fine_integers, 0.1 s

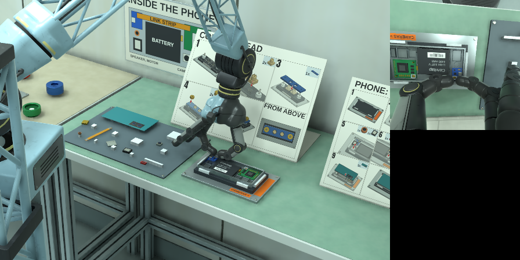R 587 -372 30, -16 10 -98, 31 95 4, 2, tips 0 -14 158, 30 116 164, 0 11 161, -30 113 167. Camera -920 -647 975, 85 19 -49, 24 -97 3
58703,-37187,2995,-4627,-29287,-1079,220,0,-1439,15814,3034,11632,16427,0,1111,16062,-3034,11292,16686

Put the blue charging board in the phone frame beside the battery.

58709,-37189,2890,-4611,-29288,-1087,376,0,-1539,15814,3034,11657,16425,0,1209,16058,-3034,11184,16741
